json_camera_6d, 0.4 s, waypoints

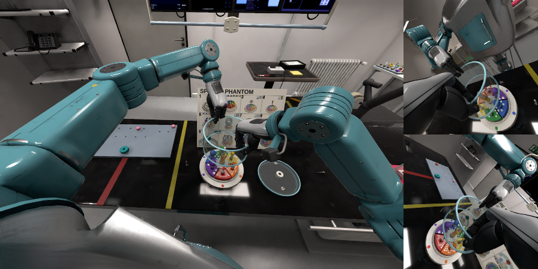R 126 47 412, 0 71 70, -46 -62 63, 0, tips 14 39 124, 20 54 126, 4 55 126. L 51 -57 514, 1 71 71, -46 -62 63, 0, tips 16 -39 124, 17 -52 126, 6 -45 63. Base. Head 23 45. Camera 561, 0 -70 -71
{"right": {"position": [0.126, 0.047, 0.412], "rotation": [-0.888, 0.325, -0.325, -0.460, -0.625, 0.632], "gripper": 0.000, "thumb": [0.014, 0.039, 0.124], "index": [0.020, 0.054, 0.126], "middle": [0.004, 0.055, 0.126]}, "left": {"position": [0.051, -0.057, 0.514], "rotation": [-0.886, 0.331, -0.325, -0.465, -0.623, 0.629], "gripper": 0.000, "thumb": [0.016, -0.039, 0.124], "index": [0.017, -0.052, 0.126], "middle": [0.006, -0.045, 0.063]}, "base": [0.000, 0.000, 0.000], "head": [0.400, 0.788]}

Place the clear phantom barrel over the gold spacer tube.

{"right": {"position": [0.126, 0.104, 0.468], "rotation": [-0.887, 0.326, -0.326, -0.461, -0.624, 0.631], "gripper": 0.000, "thumb": [0.015, 0.059, 0.116], "index": [0.020, 0.040, 0.120], "middle": [0.004, 0.047, 0.122]}, "left": {"position": [0.051, 0.000, 0.572], "rotation": [-0.886, 0.331, -0.325, -0.464, -0.625, 0.628], "gripper": 0.000, "thumb": [0.018, -0.057, 0.116], "index": [0.021, -0.031, 0.116], "middle": [0.006, -0.044, 0.063]}, "base": [0.000, 0.000, 0.000], "head": [0.402, 0.788]}
